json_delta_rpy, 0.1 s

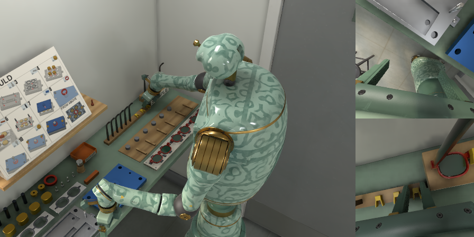R 507 -536 856, 40 -14 -91, -33 -94 0, 24. L 387 263 910, 0 0 -100, 0 -100 0, 110. Base. Camera -93 1138 2321, 18 -73 -66, -97 -26 1

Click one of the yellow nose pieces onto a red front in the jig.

{"right": {"position": {"x": -0.3, "y": -0.2, "z": -1.4}}}
